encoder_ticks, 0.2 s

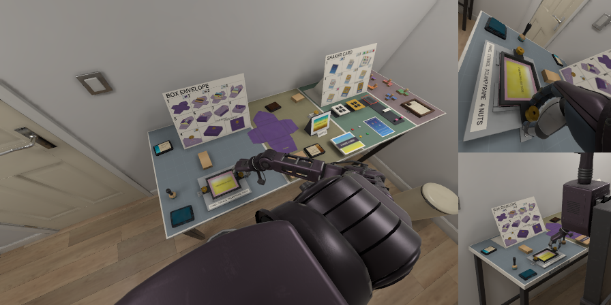R joints -5 56 -31 104 57 -35 -21, 352 -231 37, -1 -1 -100, 72 69 -1, 30, tips 12 18 104, 20 60 106, 5 60 105, -8 34 54, -18 33 49. Torso joints 864. Base. Head -29 57. Camera 111 -37 712, 47 -26 -84, -48 -88 0
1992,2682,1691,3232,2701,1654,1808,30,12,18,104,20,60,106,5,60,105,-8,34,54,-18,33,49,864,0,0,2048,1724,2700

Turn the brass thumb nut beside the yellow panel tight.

2145,2708,1568,3126,3048,1553,1311,21,13,22,104,20,54,105,5,55,105,-8,34,55,-18,33,51,864,0,0,2048,1724,2700
